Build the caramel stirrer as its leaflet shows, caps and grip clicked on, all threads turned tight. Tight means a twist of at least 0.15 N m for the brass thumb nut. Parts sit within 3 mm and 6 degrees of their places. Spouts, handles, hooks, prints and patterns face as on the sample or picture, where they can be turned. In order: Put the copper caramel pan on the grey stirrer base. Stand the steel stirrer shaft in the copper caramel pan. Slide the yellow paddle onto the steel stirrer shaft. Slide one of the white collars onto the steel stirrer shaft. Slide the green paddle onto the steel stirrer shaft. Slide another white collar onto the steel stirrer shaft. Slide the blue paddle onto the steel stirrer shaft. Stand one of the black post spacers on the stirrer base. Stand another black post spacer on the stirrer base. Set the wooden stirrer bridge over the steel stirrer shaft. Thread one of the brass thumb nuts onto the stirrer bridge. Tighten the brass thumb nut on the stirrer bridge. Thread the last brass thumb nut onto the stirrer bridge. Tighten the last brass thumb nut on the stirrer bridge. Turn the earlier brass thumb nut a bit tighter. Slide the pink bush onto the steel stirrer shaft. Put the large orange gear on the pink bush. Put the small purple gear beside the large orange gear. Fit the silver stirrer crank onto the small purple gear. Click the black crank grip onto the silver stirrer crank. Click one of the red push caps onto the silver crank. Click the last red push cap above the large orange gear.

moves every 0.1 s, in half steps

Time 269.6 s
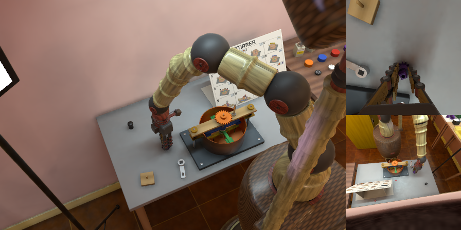C553 R470811445500600499442500582023e518654414

hold
hold
hold
hold
R506478500
R511458500500502500500
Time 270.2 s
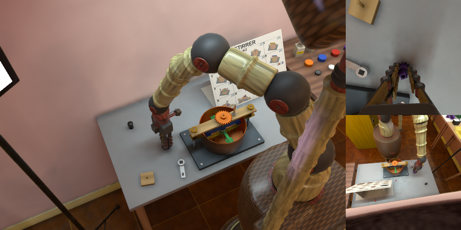C553 R470811445500600499442500581023e519652413

R521428502500506500500
R535408504500508500500
R543394507500508500500
R551394508499510497500
R555398509499512497500
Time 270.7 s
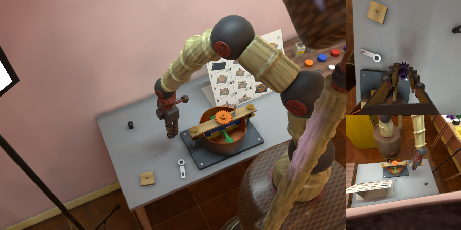C553 R480787447499600500448499585023e533635408

R558404511499512497500
R568412513501514498500
R582422512501518498500
R593436514499520497500
R602448516499522497500
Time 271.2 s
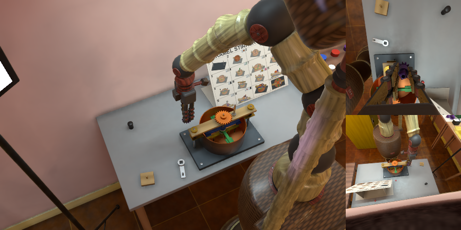C553 R499765450499600500461499592023e552620400

R605456519498524499500
R607460518499524497500
R609460519501522498500
R607462518501522498500
R604466516499524497500
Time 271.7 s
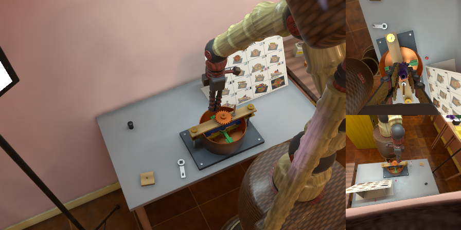C553 R527754455498600500481500598023e570612393

R595476515499522497500
R569492511501514498500
R539504505502508496500
R517506500
hold
